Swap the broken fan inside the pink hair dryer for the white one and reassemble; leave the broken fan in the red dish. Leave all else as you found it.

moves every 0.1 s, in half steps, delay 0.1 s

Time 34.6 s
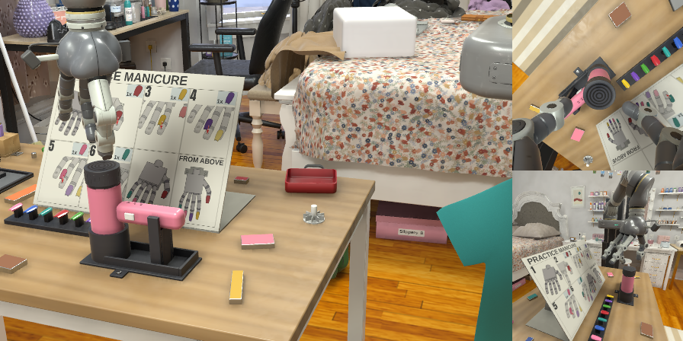C521 R431588519500600499474501597070t500453676i530625657m500545678r470625657e517483504

hold
hold
hold
R495504495
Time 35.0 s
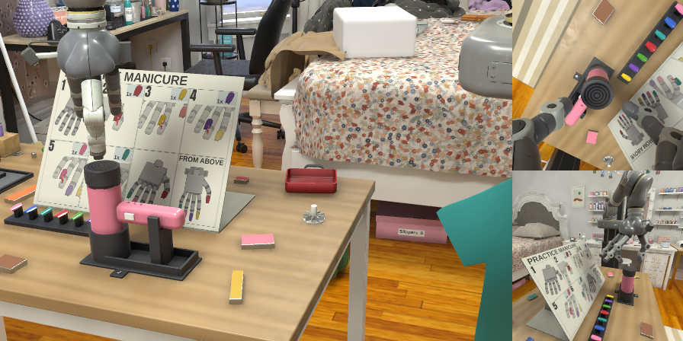C521 R431588520500600499481501598070t500453676i530625657m500545678r470625657e517483504

R495504493 B500500498
R493504493 B500500497
R493504495 B500500495
R495504493 B500500493
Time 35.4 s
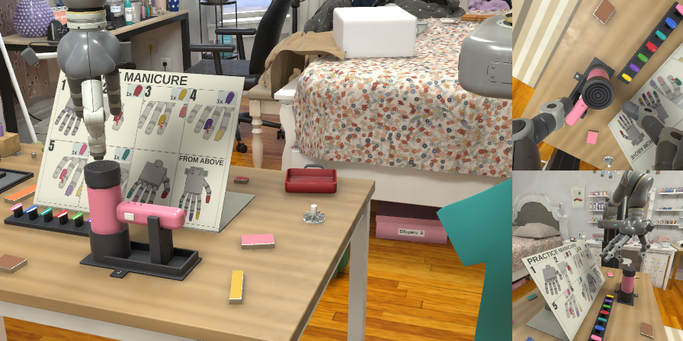C521 R431588519500600499481501598070t500453676i530625657m500545678r470625657e517483504

R494504489500498500500 B500500491
R491504485500496498500 B500500491
R492504481500496498500 B500500489
R491504475500496500500 B500500488
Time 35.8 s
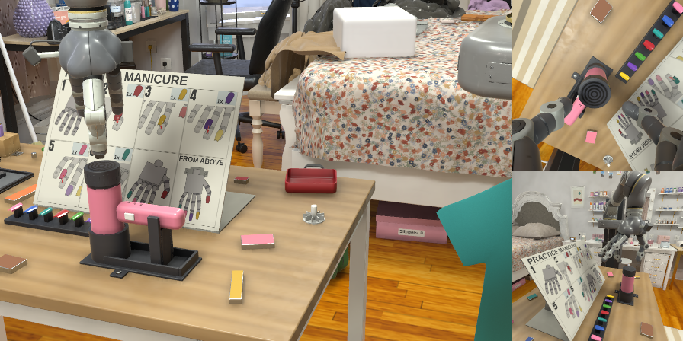C521 R432588521500600499482501598070t500453676i530625657m500545678r470625657e517484506

R491502471500496500500 B500500486
R492502467500496500500 B500500485
R491504465500494500500 B500500484
R492504461500494500500 B500500483
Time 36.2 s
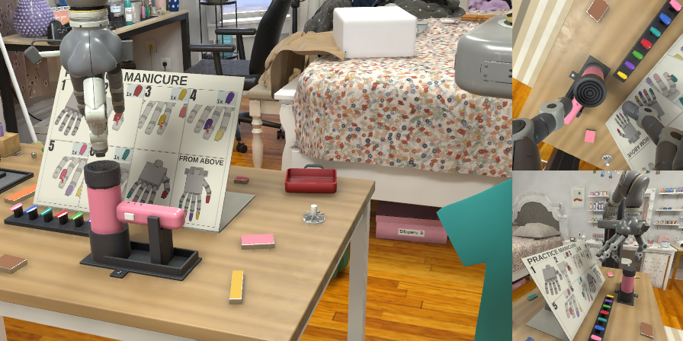C521 R432588523500600499483501598070t500453676i530625657m500545678r470625657e517484508

R491502459500494500500 B500500482
R490502459500494500500 B500500481
R490504455500492500500 B500500480
R492504450500492500500 B500500479
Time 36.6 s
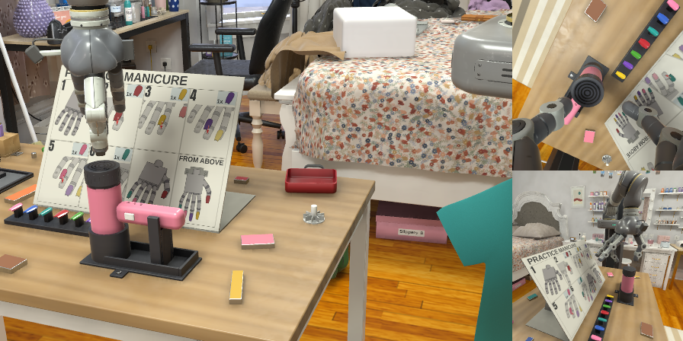C521 R431588524500600499483501599070t500453676i530625657m500545678r470625657e517484509

R491502448500492500500 B500500478
R491502446499492498500e521472452 B500500478
R490504446499492498500 B500500477
R491504444500492500500 B500500477
